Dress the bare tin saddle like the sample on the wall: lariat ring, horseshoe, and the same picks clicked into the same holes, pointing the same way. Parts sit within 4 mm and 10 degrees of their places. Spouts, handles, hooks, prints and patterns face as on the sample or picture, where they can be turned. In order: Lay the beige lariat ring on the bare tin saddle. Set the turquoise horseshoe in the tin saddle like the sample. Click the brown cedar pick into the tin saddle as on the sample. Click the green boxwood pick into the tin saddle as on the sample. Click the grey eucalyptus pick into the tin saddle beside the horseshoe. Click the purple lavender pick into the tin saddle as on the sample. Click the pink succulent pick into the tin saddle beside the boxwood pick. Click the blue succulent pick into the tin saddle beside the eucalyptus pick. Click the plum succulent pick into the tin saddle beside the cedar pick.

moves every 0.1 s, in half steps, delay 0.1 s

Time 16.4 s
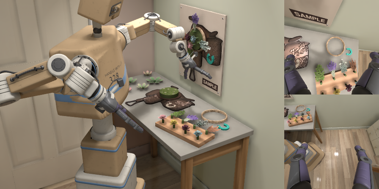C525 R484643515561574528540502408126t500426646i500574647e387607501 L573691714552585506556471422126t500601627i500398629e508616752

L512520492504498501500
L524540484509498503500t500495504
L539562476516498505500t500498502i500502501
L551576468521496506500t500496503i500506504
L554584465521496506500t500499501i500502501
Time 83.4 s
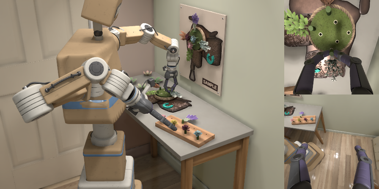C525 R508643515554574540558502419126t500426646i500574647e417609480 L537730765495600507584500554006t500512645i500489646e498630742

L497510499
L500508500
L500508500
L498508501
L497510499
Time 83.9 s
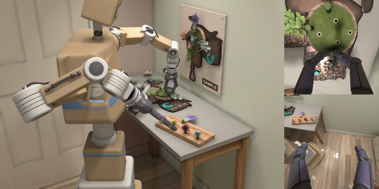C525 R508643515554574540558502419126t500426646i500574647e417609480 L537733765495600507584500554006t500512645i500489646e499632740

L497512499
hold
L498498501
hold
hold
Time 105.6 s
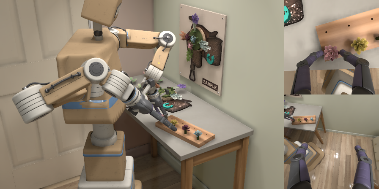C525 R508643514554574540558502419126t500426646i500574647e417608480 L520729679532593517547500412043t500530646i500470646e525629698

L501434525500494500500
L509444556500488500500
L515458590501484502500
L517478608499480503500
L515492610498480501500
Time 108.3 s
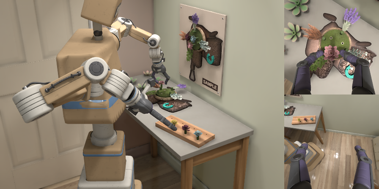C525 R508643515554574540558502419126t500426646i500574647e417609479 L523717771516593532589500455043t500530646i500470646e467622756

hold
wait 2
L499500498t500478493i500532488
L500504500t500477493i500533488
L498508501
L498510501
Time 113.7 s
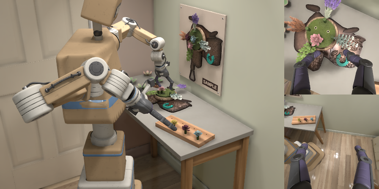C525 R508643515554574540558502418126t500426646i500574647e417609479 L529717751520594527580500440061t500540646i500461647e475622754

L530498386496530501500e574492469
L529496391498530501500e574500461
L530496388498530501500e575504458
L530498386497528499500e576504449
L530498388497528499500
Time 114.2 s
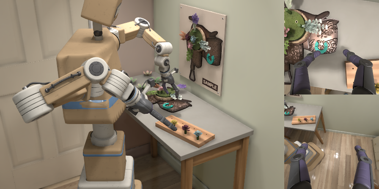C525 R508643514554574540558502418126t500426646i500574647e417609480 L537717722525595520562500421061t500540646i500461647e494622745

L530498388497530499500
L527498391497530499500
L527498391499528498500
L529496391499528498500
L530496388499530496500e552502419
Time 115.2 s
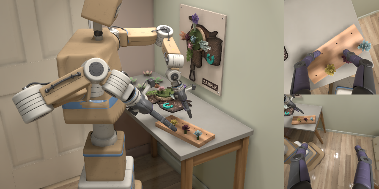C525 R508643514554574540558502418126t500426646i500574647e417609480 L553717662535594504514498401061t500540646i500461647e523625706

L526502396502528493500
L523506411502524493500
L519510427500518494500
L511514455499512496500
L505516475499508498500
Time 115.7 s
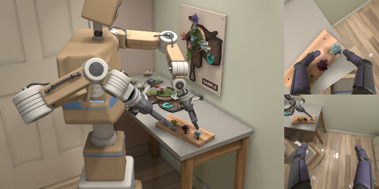C525 R508643514554574540558502418126t500426646i500574647e417609480 L560719637540592497492500400061t500540646i500461647e527627686

L501510491
hold
hold
hold
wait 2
L498498507
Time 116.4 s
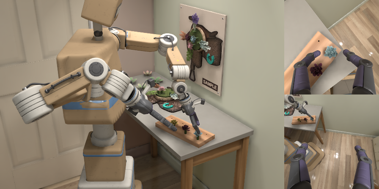C525 R508643514554574540558502419126t500426646i500574647e417609480 L561721633540591495488500401061t500540646i500461647e526629683

hold
hold
hold
L496512501
L496524501499500498500
L496530501
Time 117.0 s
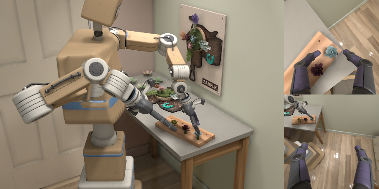C525 R508643514554574540558502419126t500426646i500574647e417609480 L561722634540591495488500401061t500540646i500461647e526630683

L499526503
L499522503
L499516503
hold
hold
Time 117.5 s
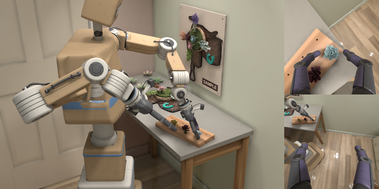C525 R508643514554574540558502419126t500426646i500574647e417609480 L561729634541591495488500401061t500540646i500461647e525635682

hold
L498498501t500488500i500512500
hold
Lt500488500i500512500
Lt500498499i500504499
Lt500491497i500516495
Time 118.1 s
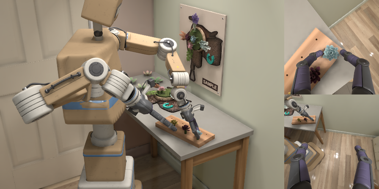C525 R508643514554574540558502419126t500426646i500574647e417609480 L561730634541591495488500401047t500531646i500468647e525635682

Lt500483495i500527491
Lt500480494i500529490
Lt500478494i500529490
hold
Li500530490
hold
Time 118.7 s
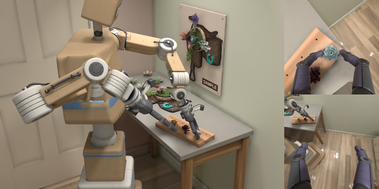C525 R508643514554574540558502419126t500426646i500574647e417609480 L561730634541591495488500401044t500530646i500469646e525635682

L499486503
L499468503
L498446507
L495428512500498500500
L492426534500494500500
L487434567501490502500
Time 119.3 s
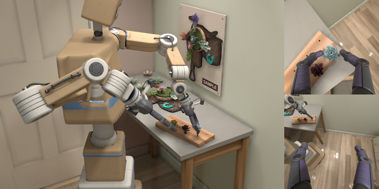C525 R508643514554574540558502419126t500426646i500574647e417609480 L561720635541591495489500401044t500530646i500469646e526629685

L481452596499486503500
L479474609499484503500
L477490616501484504500
L477496616501484504500
L477498614501484502500e464488588
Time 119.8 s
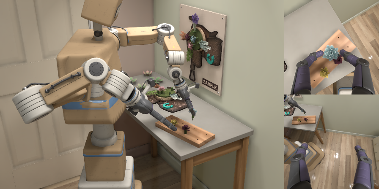C525 R508643514554574540558502419126t500426646i500574647e417609480 L557710658540592499501499400044t500530646i500469646e524621706

L477498614501482502500
L477498614501482502500
L477500616501482502500
L478500613500484500500
L478498618500484500500
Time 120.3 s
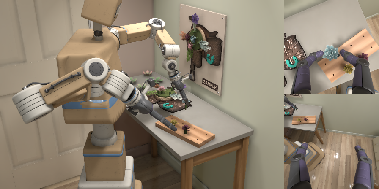C525 R508643514554574540558502419126t500426646i500574647e417609480 L552710688538592505516499401044t500530646i500469646e512619729

L477498614503484501500
L477498614503482501500
L478498613502482499500
L478498613499484498500
L478498613500484500500
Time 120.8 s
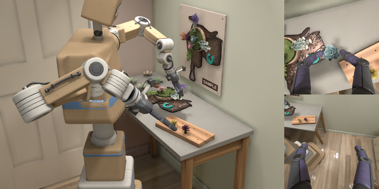C525 R508643514554574540558502419126t500426646i500574647e417609480 L546710718537592512531500405044t500530646i500469646e491620747

L477498614502482499500
L478498611501484497500
L477498614501484497500
L478500613501484497500
L479504607502484499500
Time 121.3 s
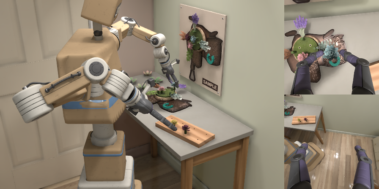C525 R508643515554574540558502419126t500426646i500574647e417609480 L541710748535592517544500410044t500530646i500469646e471622755

L480512598502484499500
L484520578501488497500
L486526557501492497500
L490524530
L495516512502498499500
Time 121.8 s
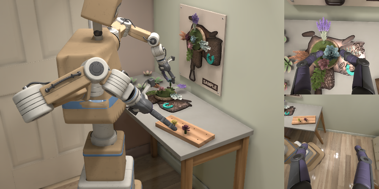C525 R508643515554574540558502419126t500426646i500574647e417609479 L537715771534592521554499416044t500530646i500469646e466623756

L498506501502498499500
hold
hold
hold
hold
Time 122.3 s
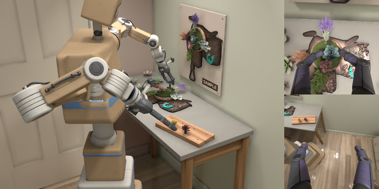C525 R508643515554574540558502419126t500426646i500574647e417609480 L537718773534591522555500417044t500530646i500469646e467623756

hold
L499496496
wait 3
Re514520491 L499500498t500478493i500532489
L499504498t500477493
L499508498
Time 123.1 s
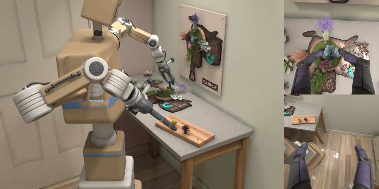C525 R508643515554574540558502418126t500426646i500574647e418610479 L537718772534591522555500417044t500530646i500470646e467623756

L498510501
L498510501
L497508499
L499508498
L499508498
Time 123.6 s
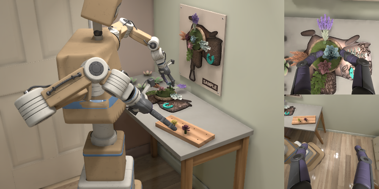C525 R508643515554574540558502419126t500426646i500574647e418611478 L537721772534591522555500417044t500530646i500469646e468624756

L499508498
L500508500
L498510501
L497510499
L497508499
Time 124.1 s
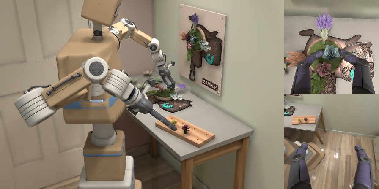C525 R508643515554574540558502419126t500426646i500574647e418611478 L537724772534591522555500417044t500530646i500469646e470625755

L500508500
L499510498
L499508498
L497508499
L497508499
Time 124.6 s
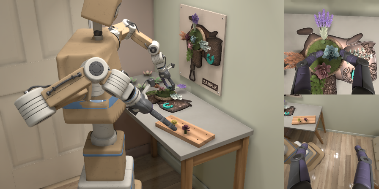C525 R508643515554574540558502418126t500426646i500574647e418611478 L537727772534591522555500417044t500530646i500469646e472626755

L497510499
L497514499
L497516499
L498498501
hold
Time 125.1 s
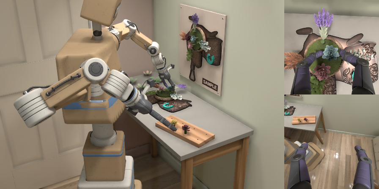C525 R508643514554574540558502419126t500426646i500574647e419611478 L537728772534591523555500417044t500529645i500468646e473626755

hold
hold
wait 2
L497496499
L497494499
hold
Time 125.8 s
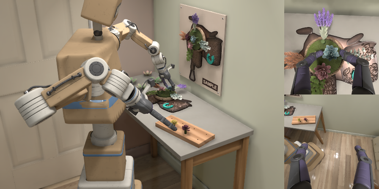C525 R508643515554574540558502419126t500426646i500574647e419611478 L537728772534591522555500417044t500529646i500469646e472626755

hold
L497494499
hold
Lt500483495i500526492
Lt500494499i500509499
Lt500501500i500499500
Lt500503500i500497500
Lt500505500i500495500
Lt500508500i500494500
Lt500506500i500496500
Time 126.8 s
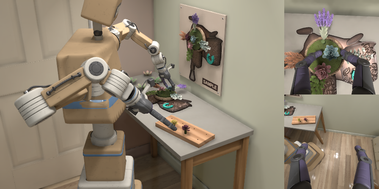C525 R508643515554574540558502418126t500426646i500574647e418611478 L537727772534591522555500417050t500533646i500465647e472626755

hold
L498494501
L497478499
L498460492500502500500t500501500i500499500
L501452462500504500500
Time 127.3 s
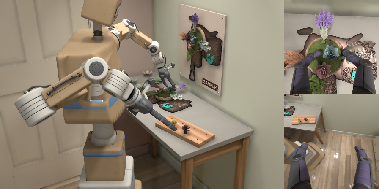C525 R508643515554574540558502418126t500426646i500574647e418611478 L537726772534591522555500417060t500539646i500462647e471625755

L505456427499506503500
L508472403499508503500
L509486395499508503500
L509494386499510504500
L507496387499510504500
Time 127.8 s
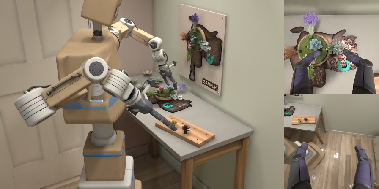C525 R508643515554574540558502418126t500426646i500574647e419611478 L539717753534592520550500414061t500539646i500461647e471624755

L507498387499510503500e566498477
L508498389499508503500e573500473
L510496388499508503500e581504463
L510498388497510505500e584506453
L508498389497510505500
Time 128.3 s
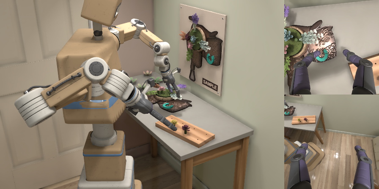C525 R508643515554574540558502418126t500426646i500574647e418611478 L541717724533593517543501410061t500539646i500461647e488624749

L507498387499510503500
L508498391499508503500
L508498389499508503500
L507496387499510503500e578494407
L508496389499510503500e572482400
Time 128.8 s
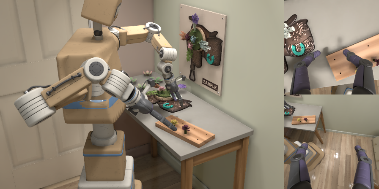C525 R508643514554574540558502418126t500426646i500574647e418611478 L543717695532594513535501406061t500540646i500461647e510626731

L510496388499508503500e562486397
L508498389497508503500e549488393
L507500393499510503500e539488396
L507502400498510501500
L505506413498508501500
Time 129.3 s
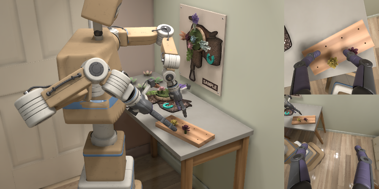C525 R508643514554574540558502418126t500426646i500574647e418611479 L546717665531595510527501404061t500540646i500461647e524623703

L503510430498506501500
L503514455498504501500
L501516477
hold
L498502501
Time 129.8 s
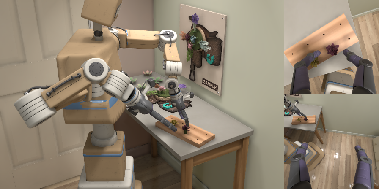C525 R508643514554574540558502418126t500426646i500574647e418611478 L547721649530595508523500403061t500540646i500461647e526626689

hold
hold
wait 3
L497498505
hold
hold
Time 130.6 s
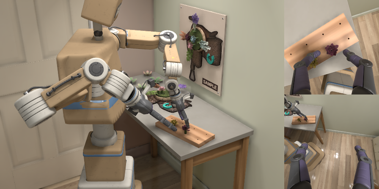C525 R508643514554574540558502418126t500426646i500574647e418611478 L547721649530595507523500403061t500540646i500461647e526627689

hold
L501510502
L504524501
L503530501
L501526502
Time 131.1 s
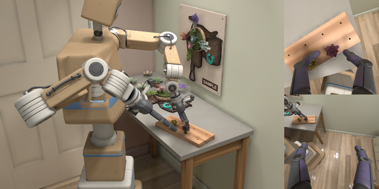C525 R508643514554574540558502418126t500426646i500574647e418611478 L547725649530595507523500403061t500540646i500461647e526629689

L499522503
L499516503
L499508503498500501500
L498502501
hold
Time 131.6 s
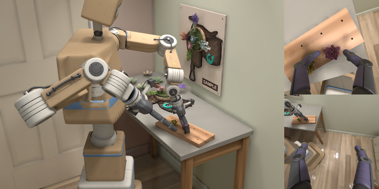C525 R508643514554574540558502419126t500426646i500574647e418611478 L548730649530595507523500403061t500540646i500461647e526632688

Lt500494500i500506500
Lt500488500i500512500
Lt500488500i500512500
Lt500489500i500512500
Lt500495498i500510497
Lt500487496i500522493
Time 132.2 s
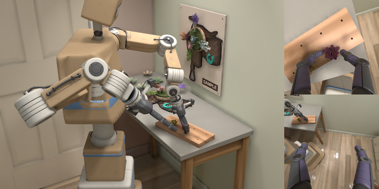C525 R508643514554574540558502418126t500426646i500574647e418611478 L548730649530595507523500403046t500531647i500467648e526632688

Lt500481493i500531488
Li500528490
Lt500478493i500529490
hold
hold
L499478503
